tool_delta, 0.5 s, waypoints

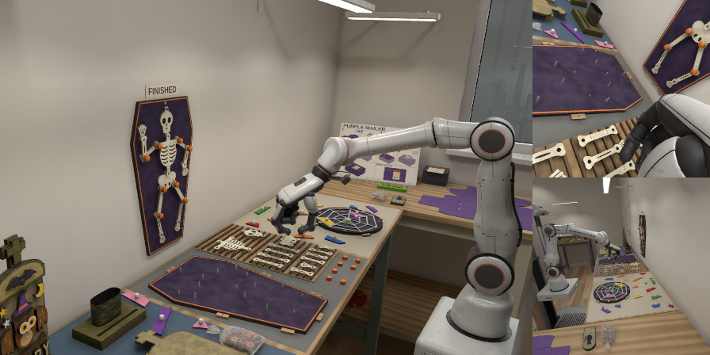R 113 552 1283, 2 100 0, -99 2 -16, 8, tips 24 46 155, 25 88 156, 9 62 105, -14 57 94, -30 55 84. Base. Camera 641, 1 28 96, 100 -5 0

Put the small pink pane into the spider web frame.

R628631498498501495500t500500500i500500500m500501500r500500500l500500500
